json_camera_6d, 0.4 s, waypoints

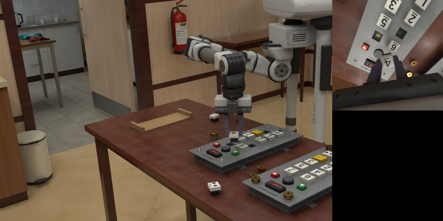R 220 70 1324, 8 95 31, 97 0 -25, 29. Base. Camera 585, -8 -95 -30
{"arm": {"position": [0.220, 0.070, 1.324], "rotation": [0.234, -0.319, 0.918, 0.969, 0.001, -0.246], "gripper": 0.029}, "base": [0.000, 0.000, 0.000]}

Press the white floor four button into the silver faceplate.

{"arm": {"position": [0.275, 0.061, 1.354], "rotation": [0.788, -0.248, 0.563, 0.610, 0.199, -0.767], "gripper": 0.019}, "base": [0.000, 0.000, 0.000]}
